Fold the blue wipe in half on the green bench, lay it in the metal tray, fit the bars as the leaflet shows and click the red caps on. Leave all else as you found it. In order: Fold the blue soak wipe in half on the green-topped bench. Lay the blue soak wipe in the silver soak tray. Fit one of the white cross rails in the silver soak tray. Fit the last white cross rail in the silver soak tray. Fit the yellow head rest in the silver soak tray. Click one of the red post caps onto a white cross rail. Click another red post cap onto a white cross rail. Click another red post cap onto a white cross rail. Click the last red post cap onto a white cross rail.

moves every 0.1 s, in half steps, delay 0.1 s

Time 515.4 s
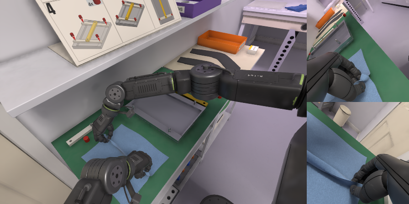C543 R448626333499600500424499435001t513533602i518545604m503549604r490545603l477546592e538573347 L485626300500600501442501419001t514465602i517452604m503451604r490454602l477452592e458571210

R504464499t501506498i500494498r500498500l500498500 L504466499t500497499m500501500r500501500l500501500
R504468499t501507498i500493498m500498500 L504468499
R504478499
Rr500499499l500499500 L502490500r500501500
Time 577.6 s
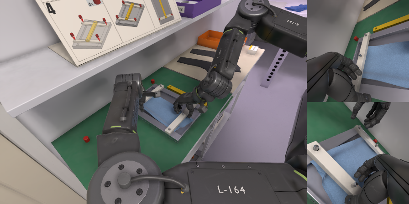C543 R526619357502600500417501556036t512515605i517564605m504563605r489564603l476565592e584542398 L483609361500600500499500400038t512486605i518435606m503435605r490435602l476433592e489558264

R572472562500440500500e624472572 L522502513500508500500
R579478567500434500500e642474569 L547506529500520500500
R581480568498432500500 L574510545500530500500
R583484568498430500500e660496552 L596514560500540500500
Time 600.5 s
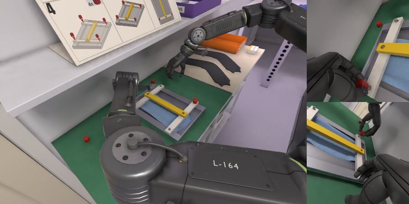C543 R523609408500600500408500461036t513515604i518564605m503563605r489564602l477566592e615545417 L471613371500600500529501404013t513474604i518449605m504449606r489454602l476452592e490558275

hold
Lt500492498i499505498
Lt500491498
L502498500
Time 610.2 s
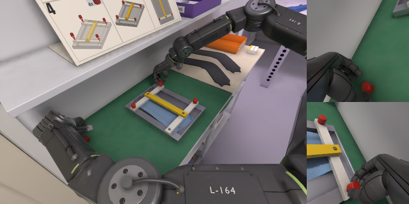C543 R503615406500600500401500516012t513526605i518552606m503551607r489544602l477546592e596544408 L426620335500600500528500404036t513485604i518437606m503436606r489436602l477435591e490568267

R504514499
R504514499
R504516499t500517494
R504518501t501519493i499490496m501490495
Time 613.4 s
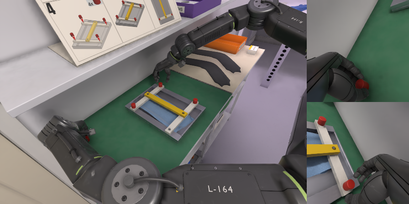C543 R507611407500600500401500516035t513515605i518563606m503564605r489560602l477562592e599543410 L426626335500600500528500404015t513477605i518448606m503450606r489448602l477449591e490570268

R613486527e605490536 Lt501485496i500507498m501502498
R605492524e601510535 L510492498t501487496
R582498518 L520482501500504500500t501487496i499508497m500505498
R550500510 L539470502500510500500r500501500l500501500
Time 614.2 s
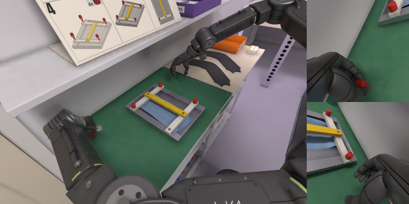C543 R528609412500600500401500516036t513515605i518564606m503564606r489564602l477566592e622541417 L437619335499600500519500402013t513474604i518448605m503449605r489455602l477453591e490567260

L638482503500540498500e509488440
L642486502500542498500e509488450
L644488504500542498500e508492460
L646490504500542498500e507496469
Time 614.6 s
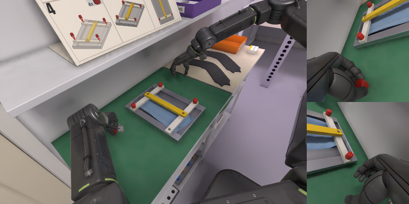C543 R528609412500600500401500516036t513515605i518564606m503564606r489564602l477566592e622541417 L459617336498600500497500400012t513474604i519449605m503449605r489455602l477453591e491565249

L646490504500542498500e505496479
L646490504500542498500e503494483
L644490504500542498500
L642490504499542496500
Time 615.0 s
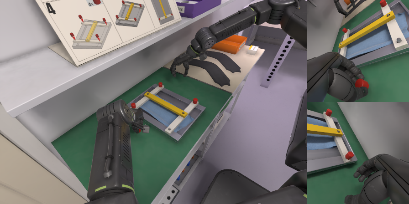C543 R528609412500600500401500516036t513515605i518564606m503564606r489564602l477566592e622541417 L482615337498600500474500404012t513474604i519449605m503449605r489455602l477453591e492564243

L638490503499540496500
L622490502500536498500
L595492502500528498500
L563494502500518498500
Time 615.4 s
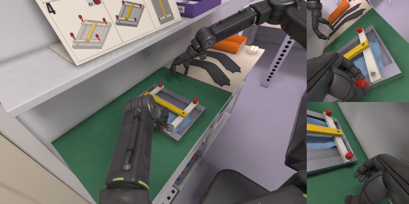C543 R528609412500600500401500516036t513515605i518564606m503564606r489564602l477566592e622542417 L504614337499600500453500411012t513474604i519449605m503449605r489455602l477453591e492564244

L535498501500510498500
L514498500
hold
hold
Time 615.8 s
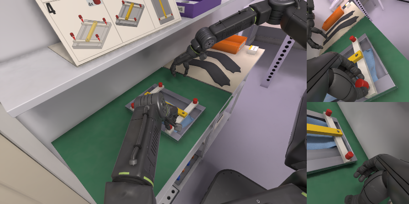C543 R528609412500600500401500516036t513515605i518564606m503564606r489564602l477566592e622542417 L509613338500600500448500414012t513474604i519449605m503449605r489455602l477453591e492564245

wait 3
L500500498
hold
hold
L502500500
hold
hold
Lt502481493i498512496m501508497
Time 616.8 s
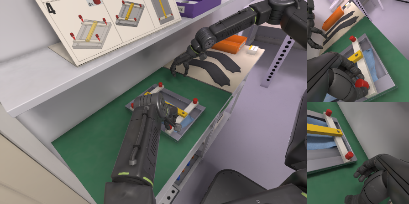C543 R528609412500600500401500516036t513515605i518564606m503564606r489564602l477566592e622542417 L509614338500600500448500414012t513474604i519449605m503449605r489455602l477453591e492564245

L502500498t502480493
L502504498t502479492i499513495m501509496r500501500l500501500
L502508498
L502512498
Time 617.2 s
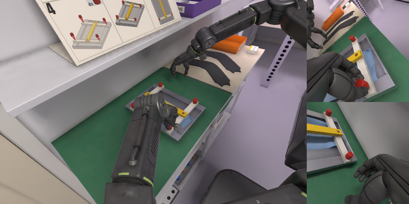C543 R528609412500600500401500516036t513515605i518564606m503564606r489564602l477566592e622542417 L509614338500600500448500415012t513474604i518449605m503449606r489455602l477453591e492564245

L502514498
L502514498
L502514500
L502514500
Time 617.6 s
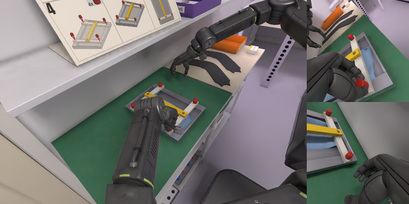C543 R528609412500600500401500516036t513515605i518564606m503564606r489564602l477566592e622542417 L509616337500600500448500414012t513473604i519449605m504449606r489456602l477454591e492565245

L502514500
L500516500
L500520500
L502522500
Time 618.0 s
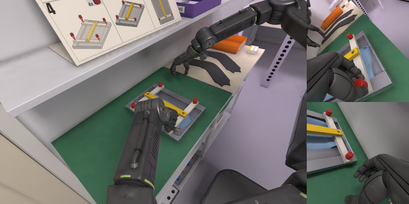C543 R528609412500600500401500516036t513515605i518564606m503564606r489564602l477566592e622542417 L509618338500600500448500415011t514474604i519450605m504450605r489456602l477454591e492566245

L502524498
L500498498i498510497
Lt501478492m500506499
hold
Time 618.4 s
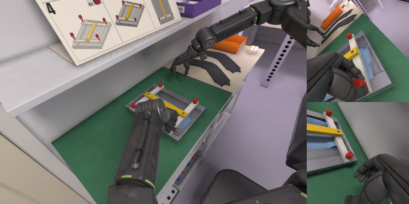C543 R528609412500600500401500516036t513515605i518564606m503564606r489564602l477566592e622542417 L509618338500600500448500415010t515474604i518451605m504450604r489456602l477454591e492566245

Li500512496m500507498
hold
L500500500
hold
L500498498
L500496498
Lt499480492m501508497
hold
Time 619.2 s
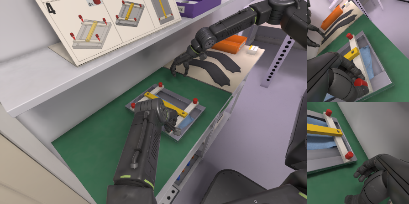C543 R528609412500600500401500516036t513515605i518564606m503564606r489564602l477566592e622542417 L509618338500600500448500415010t515473604i519450605m503450605r489456602l477454591e492566245

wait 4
Lt499486495i499509497m500506498
Lt500496499i499503499m500502499
Lt500501500i500499500m500499500r500499500l500499500
Lt500501500i500499500m500499500r500498500l500498500
Lt500501500i500498500m500498500r500497500l500497500
Lt500502500i500498500m500498500r500497500l500497500
Lt499506500i500494500m500494500r500491500l500493500
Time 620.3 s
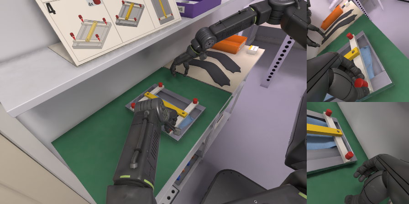C543 R528609412500600500401500516036t513515605i518564606m503564606r489564602l477566592e622542417 L509618337500600500448500414016t515475605i519447606m504447606r489453602l477452591e492566245

Lt499510499i500487499m500488499r500487500l499487501
Lt498508500i499490500m500490500
Lm500494500r500490500l500489500
Li499499500m500499500
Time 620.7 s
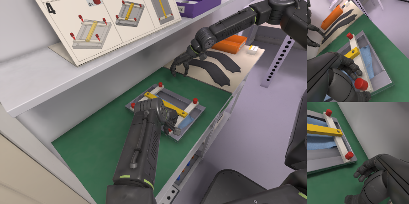C543 R528609412500600500401500516036t513515605i518564606m503564606r489564602l477566592e622542417 L509618337500600500448500414035t514484604i518436605m504436605r489441602l476439592e492566245

hold
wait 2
L502496500
L502488500
L500476498
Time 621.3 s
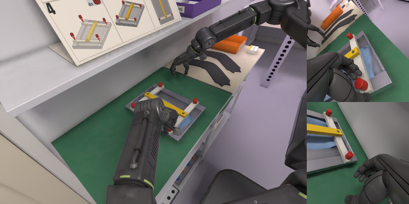C543 R528609412500600500401500516036t513515605i518564606m503564606r489564602l477566592e622542417 L509618337500600500448500414036t513485605i518436605m504436605r489436602l476435592e492566245

L492462487500496500500
L478454473500490500500
L456458452500480500500
L444470436500474500500
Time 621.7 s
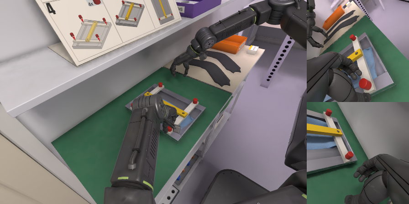C543 R528609413500600500401500516036t513515605i518564606m503564606r489564602l477566592e622542417 L508613336500600500450500413036t513485605i518436605m504436605r489436602l476435592e492564243

L444484436500476500500
L456492448500482500500
L473498470498488500500
L488498486498494500500
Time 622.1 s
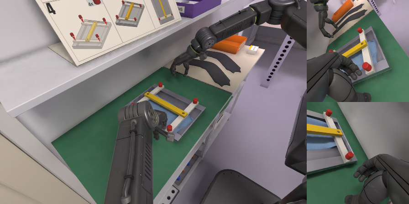C543 R528609412500600500401500516036t513515605i518564606m503564606r489564602l477566592e622542417 L499609326500600501462501408036t513485605i518436605m504436605r489436602l476435592e496563232

hold
hold
hold
hold
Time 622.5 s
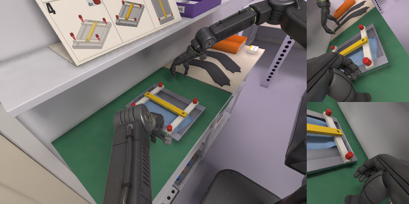C543 R528609412500600500401500516036t513515605i518564606m503564606r489564602l477566592e622542417 L497609324500600500464500407036t513485605i518436605m504436605r489436602l476435592e497563230

hold
hold
hold
hold
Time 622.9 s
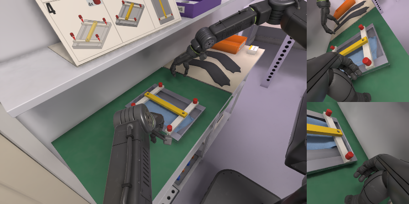C543 R528609412500600500401500516036t513515605i518564606m503564606r489564602l477566592e622542417 L497609324500600500464500407036t513485605i518436605m504436605r489436602l476435592e497563230

hold
hold
hold
hold
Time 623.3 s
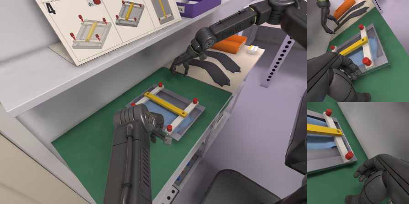C543 R528609412500600500401500516036t513515605i518564606m503564606r489564602l477566592e622542417 L497609324500600500464500407036t513485605i518436605m504436605r489436602l476435592e497563230

done
